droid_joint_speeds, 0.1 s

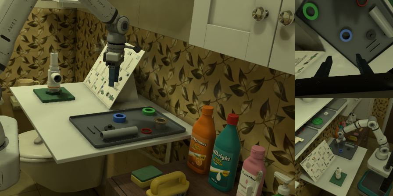R joints -27 25 99 1 57 58, 532 245 164, -1 0 -100, -51 -86 0, 59. Torso joints 549. Base. Camera 159 -966 525, 38 87 -31, 93 -37 9

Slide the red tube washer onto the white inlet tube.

[0.43, 0.15, -0.03, 0.00, -0.13, -0.43, 0.46, 0.000, 0.000, 0.000, 0.00]
